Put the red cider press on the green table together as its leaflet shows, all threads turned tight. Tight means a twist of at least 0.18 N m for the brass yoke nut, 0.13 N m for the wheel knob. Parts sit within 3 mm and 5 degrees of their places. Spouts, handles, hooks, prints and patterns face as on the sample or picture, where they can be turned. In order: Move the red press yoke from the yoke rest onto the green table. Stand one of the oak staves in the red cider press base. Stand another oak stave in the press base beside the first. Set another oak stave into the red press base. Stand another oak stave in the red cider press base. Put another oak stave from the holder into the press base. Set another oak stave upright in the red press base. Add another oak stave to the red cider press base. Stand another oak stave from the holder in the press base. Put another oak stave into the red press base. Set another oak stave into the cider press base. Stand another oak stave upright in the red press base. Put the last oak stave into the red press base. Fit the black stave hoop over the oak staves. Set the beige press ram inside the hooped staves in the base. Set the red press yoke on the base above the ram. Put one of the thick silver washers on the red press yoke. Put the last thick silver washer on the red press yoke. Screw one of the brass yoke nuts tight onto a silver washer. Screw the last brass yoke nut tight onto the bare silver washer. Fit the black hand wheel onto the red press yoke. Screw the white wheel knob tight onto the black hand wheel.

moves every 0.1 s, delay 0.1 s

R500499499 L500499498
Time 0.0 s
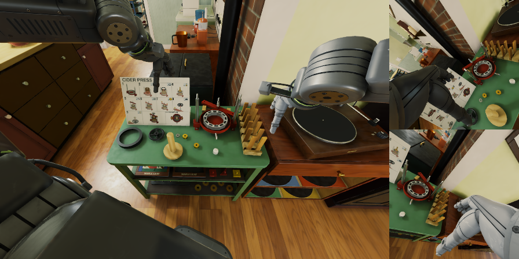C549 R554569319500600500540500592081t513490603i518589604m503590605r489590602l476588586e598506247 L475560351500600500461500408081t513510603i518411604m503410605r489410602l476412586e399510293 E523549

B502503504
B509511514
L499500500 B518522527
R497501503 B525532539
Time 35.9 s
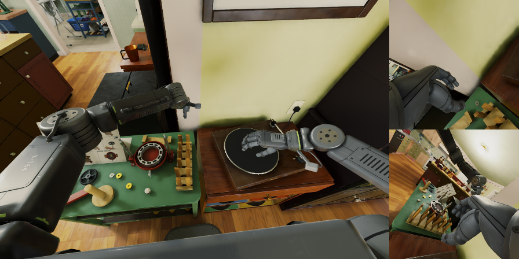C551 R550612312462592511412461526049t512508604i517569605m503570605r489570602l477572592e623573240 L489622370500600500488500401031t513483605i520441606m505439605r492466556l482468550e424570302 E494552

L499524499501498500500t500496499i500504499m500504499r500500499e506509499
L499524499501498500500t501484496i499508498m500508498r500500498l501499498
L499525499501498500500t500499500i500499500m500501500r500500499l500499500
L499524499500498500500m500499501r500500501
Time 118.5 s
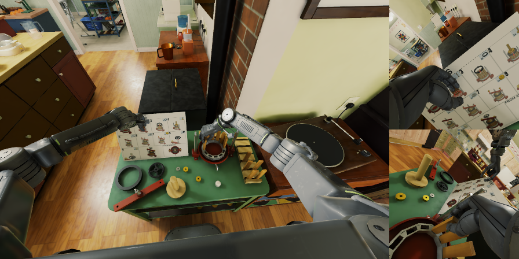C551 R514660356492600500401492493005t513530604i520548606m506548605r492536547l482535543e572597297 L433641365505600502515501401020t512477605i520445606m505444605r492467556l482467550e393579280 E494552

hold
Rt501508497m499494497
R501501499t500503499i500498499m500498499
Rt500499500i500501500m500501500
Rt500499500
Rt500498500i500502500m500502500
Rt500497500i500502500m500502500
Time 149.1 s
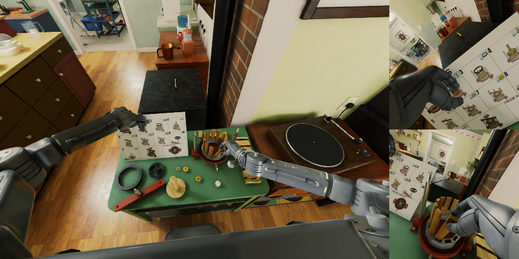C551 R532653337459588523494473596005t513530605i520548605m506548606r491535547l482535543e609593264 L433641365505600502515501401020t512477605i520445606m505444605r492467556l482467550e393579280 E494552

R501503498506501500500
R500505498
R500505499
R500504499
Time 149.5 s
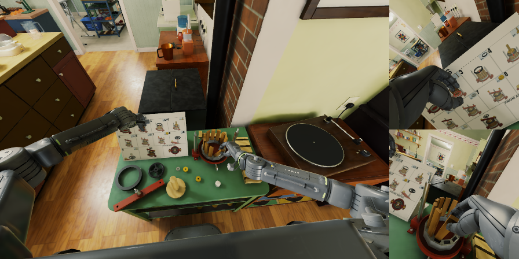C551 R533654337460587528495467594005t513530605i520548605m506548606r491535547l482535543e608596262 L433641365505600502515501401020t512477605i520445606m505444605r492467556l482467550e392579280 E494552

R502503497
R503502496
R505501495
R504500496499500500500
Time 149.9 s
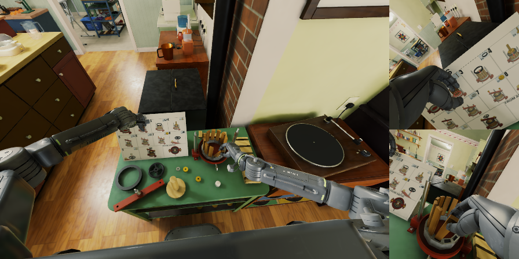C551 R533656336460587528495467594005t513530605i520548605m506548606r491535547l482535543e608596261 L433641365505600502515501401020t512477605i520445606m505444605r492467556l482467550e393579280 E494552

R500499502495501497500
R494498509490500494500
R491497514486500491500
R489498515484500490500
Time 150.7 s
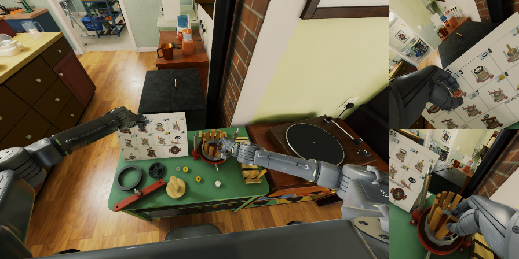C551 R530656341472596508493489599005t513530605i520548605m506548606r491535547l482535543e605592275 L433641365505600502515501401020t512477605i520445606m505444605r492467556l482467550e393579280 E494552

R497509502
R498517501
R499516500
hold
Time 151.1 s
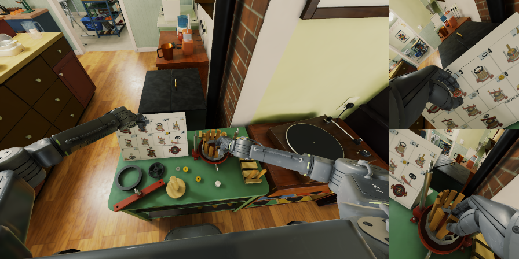C551 R529658343474597504492494600005t513530605i520548605m506548606r491535547l482535543e602592278 L433641365505600502515501401020t512477605i520445606m505444605r492467556l482467550e392579280 E494552

hold
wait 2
R500500499t501509497i499495498m499495497r500501500
Rt500503499i500498499m500498499
Rt500499500i500501500m500501500r500499500
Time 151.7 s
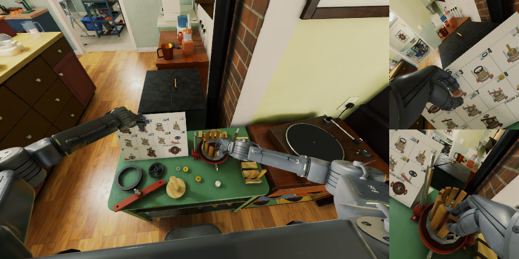C551 R529661343474597504492494600006t513530605i520548605m505548605r491535547l482535543e601594278 L433641365505600502515501401020t512477605i520445606m505444605r492467556l482467550e392579280 E494552

R500500499t500499500i500502500m500502500r500499500
Rt500499500i500502500m500502500
Rt500498500i500503500m500502500
Rt500495500i500505500m500506500r500500501l500499501
Rt500495500i500505500m500506500r500500503l500500502
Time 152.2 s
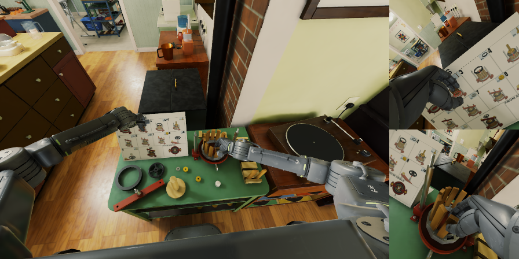C551 R529661343474597504492494600011t513527605i520551605m506551606r491535547l482535543e601594278 L433641365505600502515501401020t512477605i520445606m505444605r492467556l482467550e392579280 E494552

Rr500499503l500499503
Rr500499506l501497504
R500493499l501498504e502495504
R500480499l500500502e505489505
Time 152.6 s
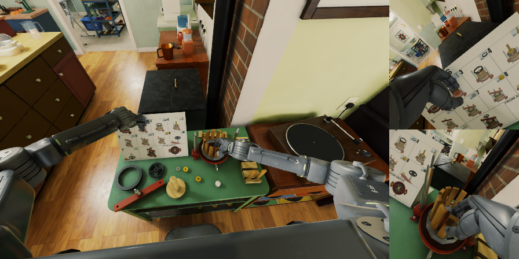C551 R529661343474597504492494600020t513523605i520556605m506556606r492534551l482534546e601594278 L433641365505600502515501401020t512477605i520445606m505444605r492467556l482467550e392579280 E494552

R507470495500500498500t500498500i500502500m500502500r500500502l500500502e513481502
R520464489500499496500
R534471482499498494500l500500501
R546485476499498493500l500500501
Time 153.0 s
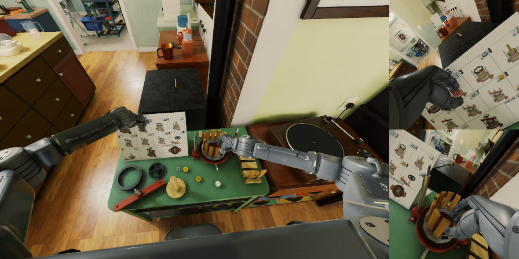C551 R533652341477597504491494599023t512522605i520557605m506558606r492533555l482533549e605589278 L433641365505600502515501401020t512477605i520445606m505444605r492467556l482467550e393579280 E494552

R553498472499498492500
R556507471499498492500
R556511471499498492500
R556513471499498492500
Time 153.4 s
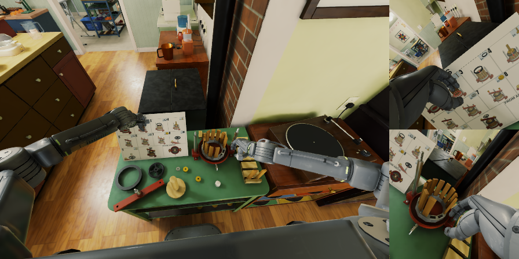C551 R550651332485599502489496599024t512521605i520558605m506558606r492533555l482533550e615579269 L433641365505600502515501401020t512477605i520445606m505444605r492467556l482467550e392579280 E494552

R556513471499498492500
R556513470499498492500
R553512472499498492500
R547511475499498493500
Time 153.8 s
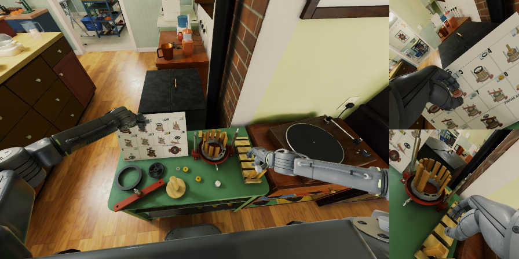C551 R569656323494600501486498599024t512521605i520558605m506558606r492533555l482533550e621571259 L433641365505600502515501401020t512477605i520445606m505444605r492467556l482467550e392579280 E494552

R538509480499498494500
R529507484
R519504489500499497500
hold
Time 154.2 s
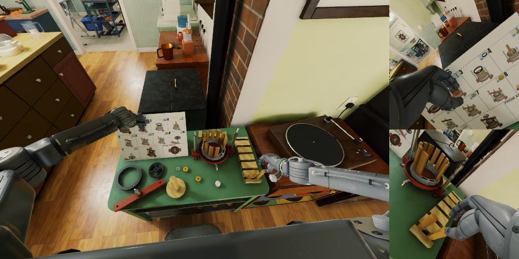C551 R581659317500600500484500599024t512521605i520558605m506558606r492533555l482533550e624564254 L433641365505600502515501401020t512477605i520445606m505444605r492467556l482467550e392579280 E494552

hold
R501500498
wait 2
R500509499500499500500
R500519500500498500500t500504500i500497500m500496500
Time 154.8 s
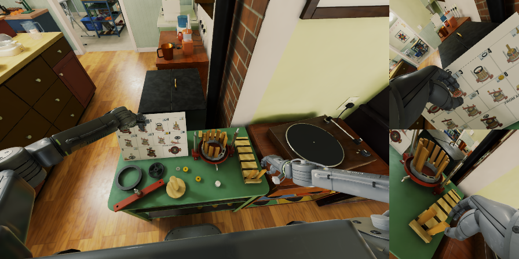C551 R583659315501600500484500599024t512521605i520558605m506558606r492533555l482533550e624563253 L433641365505600502515501401020t512477605i520445606m505444605r492467556l482467550e392579280 E494552

R499526500t500506500i500495500m500494500
R499526499500498500500m500494500
R499518499t500505500i499495500m500494500
Rt500505500i499495500m500494500
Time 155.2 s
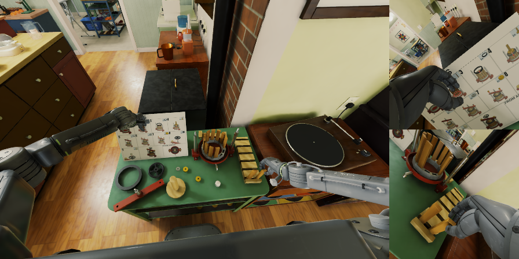C551 R583666316501600500482500598015t513526605i520554605m506553606r492533555l482533550e623568255 L433641365505600502515501401020t512477605i520445606m505444605r492467556l482467550e392579280 E494552

R500502498500500500500t500505500i500495500m500494500
Rt500505500i500495500m500494500
Rt500502499i500499500m499498499
Rt501507498i499498499m499497498
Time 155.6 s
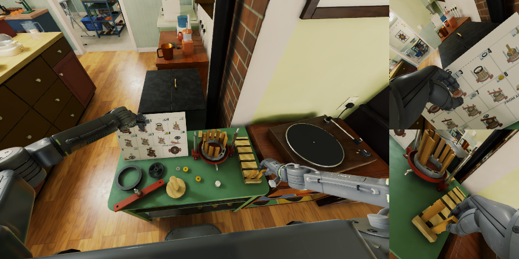C551 R583669316501600500481500598007t513529605i520549606m506548607r492533555l482533550e622570255 L433641365505600502515501401020t512477605i520445606m505444605r492467556l482467550e392579280 E494552

R500493499t501512495i499496498m499495496r500501498l501500498
R500480499t501515495i499495498m500493497r500500497
R498464502499498500500t501513495i499494498
R495451507497496501500r500500498l501500498
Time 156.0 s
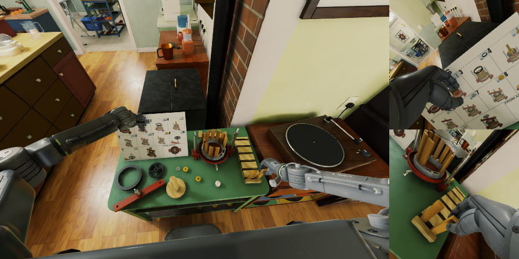C551 R583666316501600500481500598005t513530604i520549605m505548606r492534553l482533549e623568255 L433641365505600502515501401020t512477605i520445606m505444605r492467556l482467550e392579280 E494552

R490446517495493502500r500500498
R483450529494491502500m499493496r500500498l500500498
R475459539493490502500
R468469547493490502500r500500498l500500498
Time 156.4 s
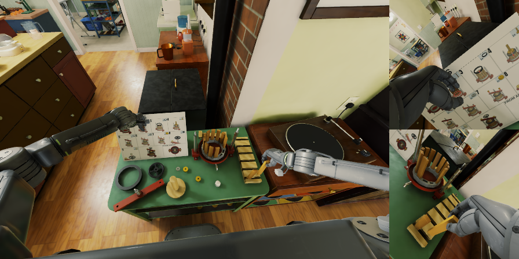C551 R581651321500600496476504597005t513530604i520549605m506548606r492533551l483533546e624560254 L433641365505600502515501401020t512477605i520445606m505444605r492467556l482467550e392579280 E494552

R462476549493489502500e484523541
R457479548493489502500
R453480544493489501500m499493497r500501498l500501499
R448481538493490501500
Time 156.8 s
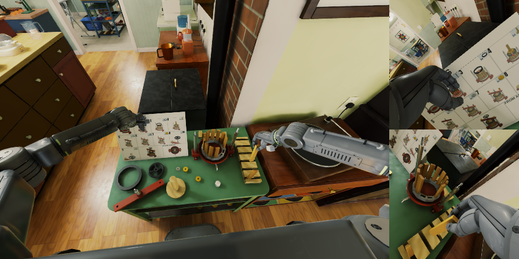C551 R570642336499599487465511593005t513530604i520549605m506547605r492533549l482533545e620566265 L433641365505600502515501401020t512477605i520445606m505444605r492467556l482467550e392579280 E494552

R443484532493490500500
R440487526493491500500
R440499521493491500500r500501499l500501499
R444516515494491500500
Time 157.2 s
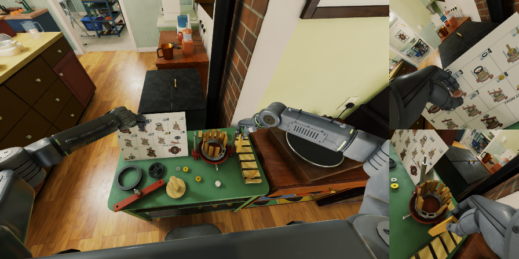C551 R553636348500598479454519587005t513530604i520549605m505547606r492534548l482534544e610573281 L433641365505600502515501401020t512477605i520445606m505444605r492467556l482467550e392579280 E494552

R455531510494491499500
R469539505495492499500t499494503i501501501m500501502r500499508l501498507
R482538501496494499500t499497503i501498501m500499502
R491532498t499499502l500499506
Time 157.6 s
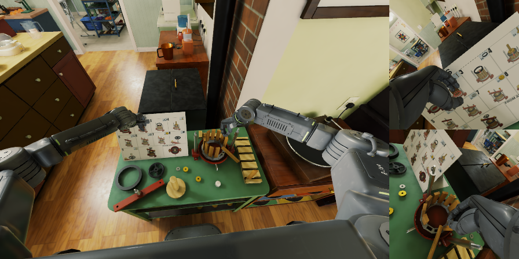C551 R537644353504596471446526580000t513537602i519546605m505543604r492534549l482534544e597580292 L433641365505600502515501401020t512477605i520445606m505444605r492467556l482467550e393579279 E494552

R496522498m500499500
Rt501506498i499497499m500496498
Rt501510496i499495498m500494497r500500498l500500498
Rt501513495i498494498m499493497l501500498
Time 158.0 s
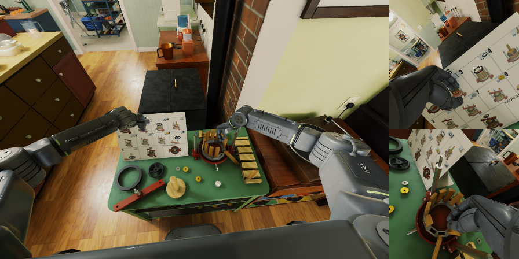C551 R535653353505595469443528578000t513535605i520543605m505542606r492534555l482533550e593585293 L433641365505600502515501401020t512477605i520445606m505444605r492467556l482467550e392579280 E494552

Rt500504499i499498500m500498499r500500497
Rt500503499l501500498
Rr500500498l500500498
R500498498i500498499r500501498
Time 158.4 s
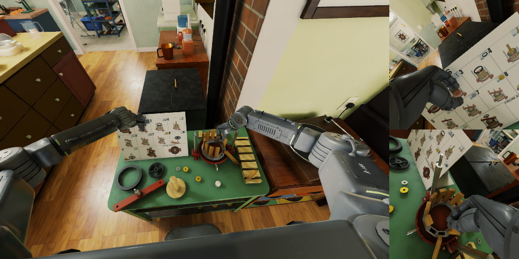C551 R535653353505595470444528578000t513536604i520543606m505542605r492534552l483533548e593585293 L433641365505600502515501401020t512477605i520445606m505444605r492467556l482467550e392579280 E494552

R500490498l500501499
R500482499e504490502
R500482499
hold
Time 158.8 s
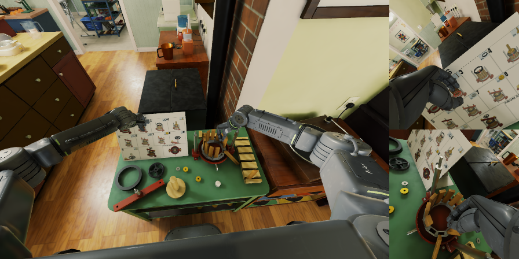C551 R535651353505595470444527578000t513536604i520543605m506542605r492535551l482534546e594583293 L433641365505600502515501401020t512477605i520445606m505444605r492467556l482467550e392579280 E494552

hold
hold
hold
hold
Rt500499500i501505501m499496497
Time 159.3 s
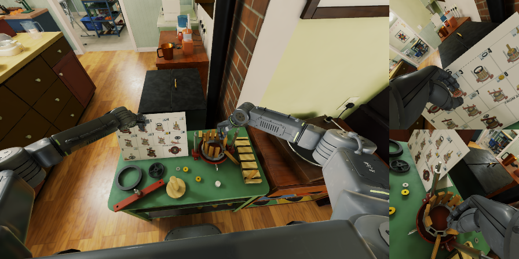C551 R535648353505595470444528578000t513536604i520543605m506542605r492535551l482534546e594582294 L433641365505600502515501401020t512477605i520445606m505444605r492467556l482467550e392579280 E494552

Rt499484503i501518503m498491487r499500501
Rt499471502i498533502m498489472l500500501
Rt499466500i493538498m500496464r500498503
Rt500469497i493527496m501502473l500500501
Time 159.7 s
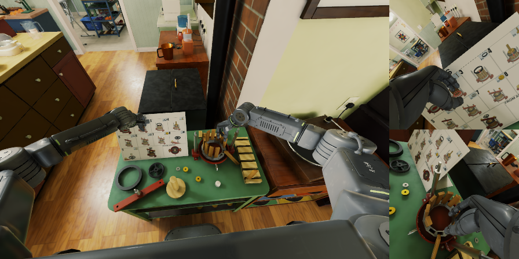C551 R535648353505595470444528578020t512517607i520567609m503531585r491535551l482534547e594582294 L433641365505600502515501401020t512477605i520445606m505444605r492467556l482467550e392579280 E494552

Rt500478497i494516496m501505485r500499503l500500501
Rm501503495l500500501
Rm501502498l500500501
Rr500501501l500500501
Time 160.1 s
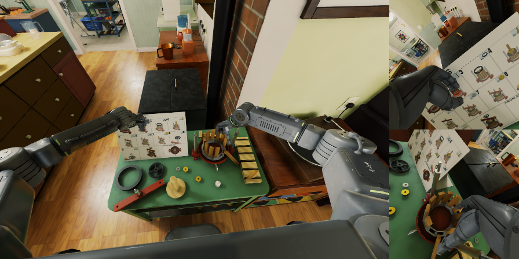C551 R535648353505595470444528578060t512490603i513589604m505536563r492533555l482534548e594582294 L433641365505600502515501401020t512477605i520445606m505444605r492467556l482467550e392579280 E494552

R500498499501501500500t501502501i500497501l500499502
R502493498502505501500t501508501i500492501
R504486497503509501500t500511501i500489501
R507482496503513501500t500511501i500486501
R509481494504514501500i500487500
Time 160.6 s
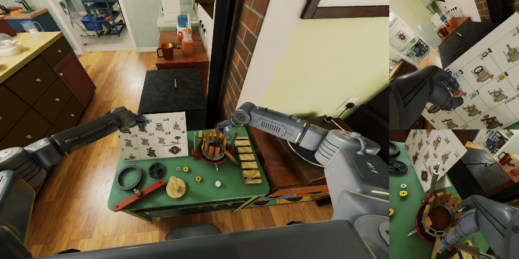C551 R535647352503596471447526581051t513495604i513581605m506536563r492534555l482533550e596581293 L433641365505600502515501401020t512477605i520445606m505444605r492467556l482467550e392579279 E494552

R512483493504515501500t500504499i500487500
R514486491504515501500t500504498i500489500
R516489491504515501500t500507499i500488500
R516494490504515501500t500510500i500495500
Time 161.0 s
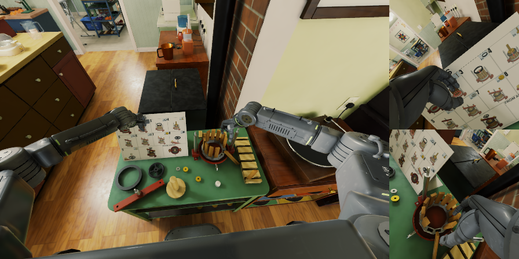C551 R538641351497597475461522590034t513504605i513565605m506536563r492534555l482533550e602579289 L433641365505600502515501401020t512477605i520445606m505444605r492467556l482467550e392579280 E494552

R515502491504515500500t500511500i500495500
R513509492504515500500t500511500i500497500
R509515494504515500500t500504500i500499500
R506518495504515499500t500503499i500493498m500500499r500500499
